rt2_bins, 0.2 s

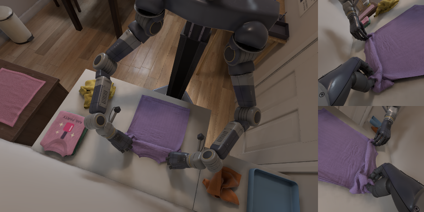R 566 -128 807, 0 2 -100, 16 99 2, 1, tips 16 41 123, 21 58 125, 4 57 124, -12 53 122, -27 55 109. L 544 138 807, 0 -1 -100, -28 96 -1, 2, tips 15 -40 122, 21 -57 124, 4 -57 124, -12 -54 122, -28 -56 109. Base. Camera 657 34 1615, -41 -9 -91, -37 92 7

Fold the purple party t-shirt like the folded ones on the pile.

0 143 129 129 131 128 125 255 128 128 128 128 128 128 128 128 128 128 128 128 128 128 128 143 129 128 124 127 131 254 128 128 128 128 128 128 128 128 128 128 128 128 128 128 128 128 128 128
